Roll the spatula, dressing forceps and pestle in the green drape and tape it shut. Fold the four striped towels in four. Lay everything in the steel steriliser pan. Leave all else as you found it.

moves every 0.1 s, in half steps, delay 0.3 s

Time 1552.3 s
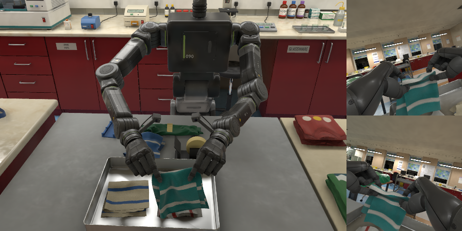C530 R493640405552563442498433426000t515539623i516555624m506545563r490543556l478542551e440615522 L516640405446563444501567574000t516462624i518445625m506455563r490457556l478459551e583629518

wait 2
R504500505 L502500504
R504506505 L501506503
R503512506 L501512503
R501514505499500502500 L501516503
R501518510 L503518506498500499500
R504518514 L503520511
R503518523 L502520520
R503514527 L501514526
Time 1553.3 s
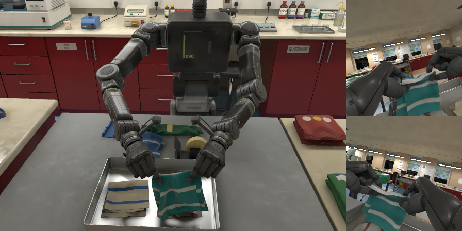C530 R493643405552563442499433426000t515539623i516555624m506545563r490543556l478542551e440616522 L516643405446563444501567574000t516462624i518445625m506455563r490457556l478459551e582630518

R505514531 L502512529
R504510530 L502510529502500501500
R504508530503500499500 L504510530503500499500
R504506530 L504508530503500499500
R504508530 L502508529503500499500
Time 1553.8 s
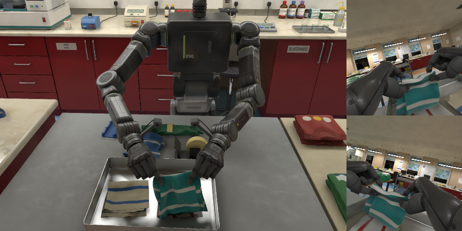C530 R493648411552563442499433426000t515539623i516555624m506545563r490543556l478542551e439627528 L516648411446563444501567574000t516462624i518445625m506455563r490457556l478459551e583638523

R504510530503500499500 L502510529504500500500
R502510529504500500500 L502512529504500500500
R501510526506500501500 L503512527504502500500
R501510522504500500500 L503512523504502500500
R502508520504500500500 L503510518504500500500
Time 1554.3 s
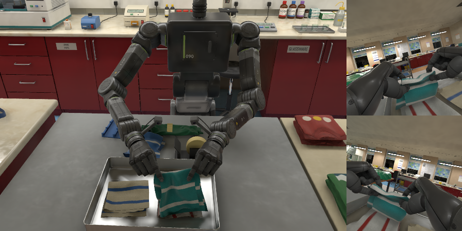C530 R493651417552564444498435424000t515539623i516555624m506545563r490543556l478542551e438634534 L516651417447565446501565576000t516462624i518445625m506455563r490457556l478459551e585643526

R503508515 L501508514504500500500
R503504511503498499500 L500504512
hold
R502498504500500500500
hold
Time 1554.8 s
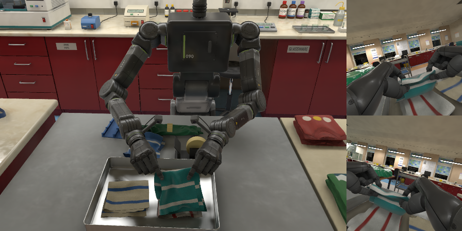C530 R493654421552567446499438422000t515539623i516555624m506545563r490543556l478542551e438639538 L516654421446567448502562578000t516462624i518446625m506455563r490457556l478459551e587646529

hold
hold
hold
hold
R502496501
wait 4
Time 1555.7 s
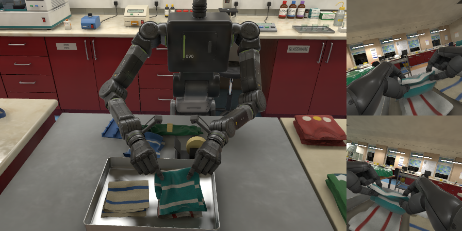C530 R493654422552567447499438421000t515539623i516555624m506545563r490543556l478542551e437639538 L516654422446567449502562579000t516462624i518446625m506455563r490457556l478459551e588646530

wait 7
R501500505502500501500 L501502505502500501500
R502504508504500500500 L502504508504500500500
R502508513505500499500 L502510513506500501500
R503512515507500500500 L503512515507500500500
R502516517509500501500 L503516518509500501500
R501518519512500500500 L502516520512498500500e511502502
R501518519512500500500 L501518519513498501500e512500500
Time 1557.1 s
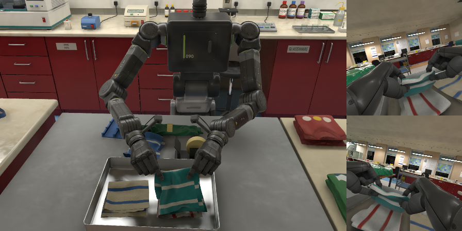C530 R493656423552568449499440420000t515539623i516555624m506545563r490543556l478542551e437640539 L516656423446568451502559580000t516462624i518446625m506455563r490457556l478459551e588647530

R502516517513500501500 L502516517512500500500e510500499
R503516515513500501500 L504516514512502500500
R502514513513500501500 L504516514514500499500
R503514511513500501500 L501514510514500499500
R503514511513500501500 L500512512513500501500
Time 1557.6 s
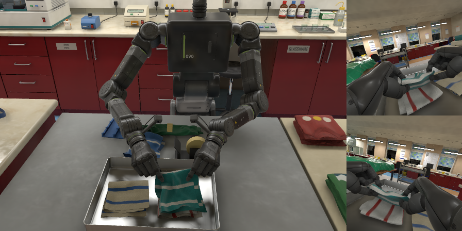C530 R493661427552573456499449414000t515539623i516555624m506545563r490543556l478542551e436641541 L516661428446573457501551586000t516462624i518446625m506455563r490457556l478459551e590648531

R501512510512500500500 L502512508512500500500
R502510508510500499500 L502510508509500501500
R501506505507500500500 L502506504507500500500
R502504504504500500500 L501504503
L501500503503500499500
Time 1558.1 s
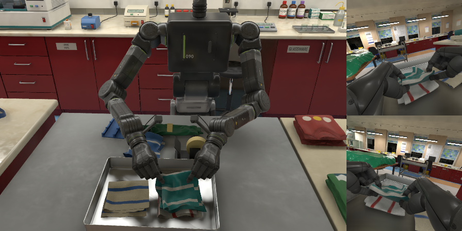C530 R493665430552577464499458409000t515539623i516555624m506545563r490543556l478542551e436641541 L516665430446577465501542591000t516462624i518446625m506455563r490457556l478459551e592647531

hold
hold
hold
hold
Rt501512496i502488496r500500501l500500501 Lt501486495i501513495m500500501
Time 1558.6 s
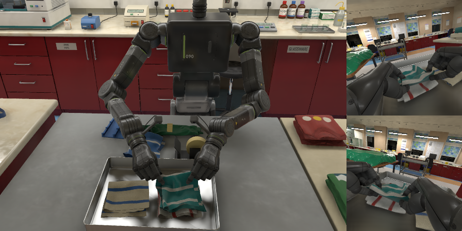C530 R493666430552578466498461408000t515539623i516554624m506545563r490543556l478542551e436641541 L516666431447578468501539592000t516462624i517446625m506455563r490457556l478459551e591647530

Rt501505498i501495498m500498503r500499502l500500503 Lt500493498i500505498m500502503r500501502l500500502
R501498505t500496500i499505500m500500506r500499505l501498507 Lt500504500i499495500m500500506r500502507l501503505
Rt500495501i499506501m500499507r500498505l501498505 Lt500504501i499495501m500501506r500502509l501502505
R501496505t500488501i499512501 Lt500511501i498489501l500501503
Rt500494501i499506501m500500502r500500502l500500502 L502498504499502502500t500505500i499495500m500500502r500501503l500500502
R501496505t500493500i500506500m500500502r500500502 Lt500507500i499493500m500500502r500500501l500500502
R501498505t500498500i500502500m500500502r500500502l500500502 L501498505500500500500t500501500i500499500m500500502r500500501
R502498508503500499500t500496500i500504500m500500502r500500502 L502496508t500505500i500495500m500500502l501500502
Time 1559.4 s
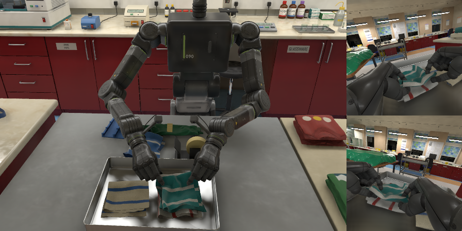C530 R493666431552578466498461408008t515530624i516564625m506543570r490541562l478540557e436641541 L516666431447578468501539592007t515469625i515437626m507457570r490460565l478461557e591647530

R503496511t500498500i500502500m500500502r500500502 L502494513503500499500t500502500i500498500m500500502
R502492517504500500500t500496500i500504500 L503492515504500500500t500505500i500495500m500500502
R502490520504500500500i500502500r500499501 L502490520504500500500t500502500i500498500
R502484524504500500500t500496500i499504500r500499501 L502484524504500500500t500504500i500496500
R503476527504500500500 L503476527504500500500t500502500
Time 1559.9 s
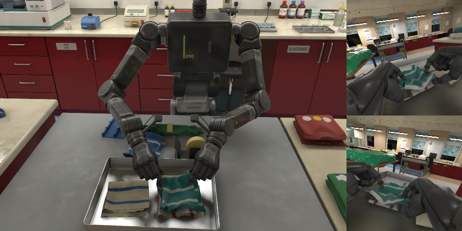C530 R493666432552578467498462407015t515525624i516568625m507543573r490541565l478540559e435641542 L516666432447579469502538593015t515474624i515432625m507457573r490460566l479461559e592647531

R503464527507500500500t500497500i500503500 L503464527506500501500t500504500i499496500
R500456523i500502500 L502456524507500500500t500502500
R500450516504498500500t500498500 L503450515t500503500i500498500
R497450510504498500500t500498500i500502500 L504450509504500500500i500498500
R497448505504500500500i500501500 L509450505i500499500
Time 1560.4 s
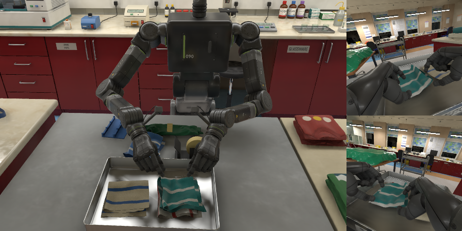C530 R494661438552580471498467406023t515521624i515573625m507543574r490540566l478540559e432641544 L517661438446580472501534594022t515479624i515427625m507457574r490460566l479461559e595649532

R495448504i500501500 L510450503503500499500t500501500i500499500
R494452503502500501500t500499500 L511452504503500499500
R494458503503500499500 L510458503
R496466502 L508468502e510482487
R497474501 L506476501502502501500e509484489
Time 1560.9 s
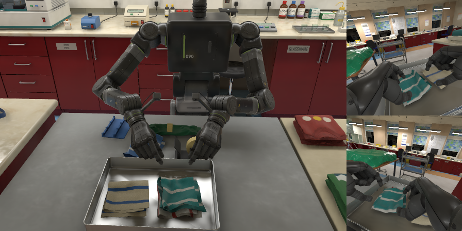C530 R492648440552581473498470405026t515519624i515575625m507543574r490540566l478540559e429636543 L518648440447581475501530595026t515481624i515425625m507457574r490460566l479461559e596645529

R499484502 L504484500
hold
hold
hold
R501494510501500503500t500499500i500501500 L507494504498500499500t500501500
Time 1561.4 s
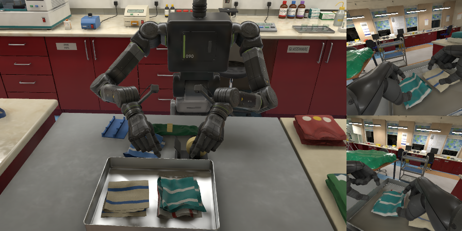C530 R491643440553581474498471404026t515518624i515575625m507543574r490540566l478540559e428634542 L519643440446581476502529596026t515481624i515425625m507457574r490460566l479461559e598642527

R501488519502500504500t500497500i500503500 L514488508i500499500
R501482531505502507500 L524482511496498500500
R500478539506502510500i500502500 L529478514493500500500t500501500
R501474551507502511500t500497500i500503500 L536474518493500500500
R501472558509502512500 L542470519490500501500t500502500i500499500
R501474563510502515500t501495500i500504500 L545468521490500501500
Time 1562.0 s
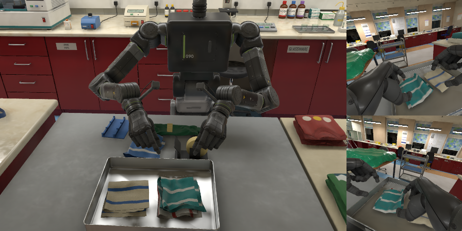C530 R491641444550583476498473404030t515516624i515578625m507543574r490540566l478540559e426633542 L522641441447581474501531595027t515482624i515424625m507457574r490460566l479461559e600642527

R503476564510502515500t501498500i500502500 L547472522490500501500i500499500
R504482562510502515500t500495500i500505500 L546476524491500499500
R504484562510502515500t500498500i500502500 L546478524491500499500t501501500i500499500
R505490560512502516500t500494500i500506500 L544480523491500499500
R505492560513502514500t500498500i500502500 L543484525490500501500t500501500i500498500
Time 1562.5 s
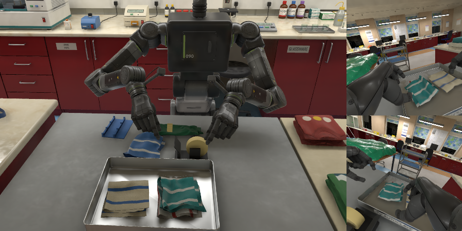C530 R490636459540590481499480402036t515512624i515582625m507543574r490540566l478540559e421630545 L532634446446578468501539592029t514484624i515423625m507457574r490460566l479461559e609644531

R509498561511502513500t500495500i500505500 L545490526490500501500t500501500i500499500
R511500562511500513500t500497500i500502500 L547494527491500499500t500501500i500499500
R518506561511500513500t500495500i500504500e500490493 L544496528491500499500e548502532
R522510559512500511500t500497500 L544498528491500499500t500501500i500499500
R526516559512500511500t500496500i500504500 L544500528491502499500
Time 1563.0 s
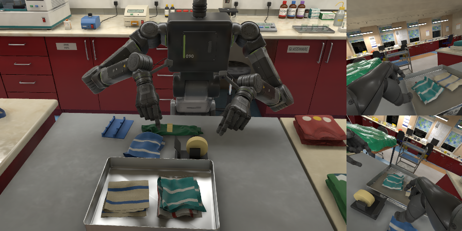C530 R491635475527596489499489401046t515505624i515589625m507543574r490540566l478540559e419626545 L544631452447575461501547588031t515485624i515421625m507457574r490460566l479461559e621646539

R529516558510500510500 L544500528492502502500t500502500i500499500
R531518559509500512500t500497500i500504500 L543500529492500502500t500501500
R531520559511500513500t500497500 L544502532491500499500t500501500i500499500
R529522558511500513500t500497500i500503500 L544502532491500499500
R527522557512500511500t500497500i500502500 L544504532491500499500t500501500i500499500
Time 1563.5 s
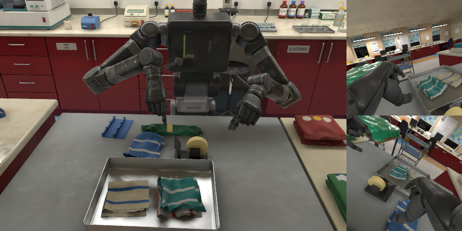C530 R496638488519598496499497400053t515500624i515593626m507543574r490540566l478540559e421626543 L554631457446572456501553585033t515486624i515420625m507457574r490460566l479461559e630646546

R525524556508500509500t500496500i500503500e516492479 L544504532492500502500i500499500
R524524555506500510500e507476476 L544506532491500499500t500501500i500499500
R520526553504500509500t500497500i500503500e502468476 L541508533491500499500t500501500
R520528553505498507500t500498500e506470478 L541510533491500499500t500502500i500499500
R518532552503498506500t500497499i500504499e509472477 L543512534493500500500t500501500i500499500
